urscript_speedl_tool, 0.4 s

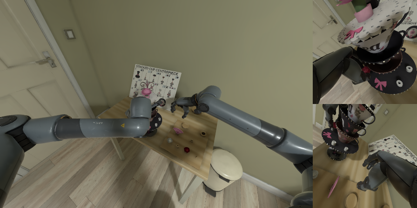R 133 435 457, -10 99 9, -74 -13 66, 54, tips 16 11 124, 27 82 125, 6 82 124, -13 40 67. L -95 425 384, 9 99 12, 69 2 -73, 21, tips 17 -27 123, 25 -64 125, 6 -64 124, -13 -42 59. Base. Head -6 39. Camera 1302, 0 62 78, 100 0 0

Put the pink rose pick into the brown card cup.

speedl(in_tool([0.000, 0.000, 0.000, 0.00, 0.00, 0.00]), a=5) # right
rq_move(111) # right
set_thumb([0.000, 0.000, 0.000]) # right
set_index([0.000, 0.000, 0.000]) # right
set_middle([0.000, 0.000, 0.000]) # right
set_ring([0.000, 0.000, 0.000]) # right
speedl(in_tool([-0.001, 0.000, 0.013, 0.00, 0.00, 0.00]), a=5) # left
rq_move(241) # left
set_thumb([0.000, 0.000, 0.000]) # left
set_index([0.000, 0.000, 0.000]) # left
set_middle([0.000, 0.000, 0.000]) # left
set_ring([0.000, 0.000, 0.000]) # left
set_base([0.000, 0.000, 0.000])
set_head([0.00, 0.00])
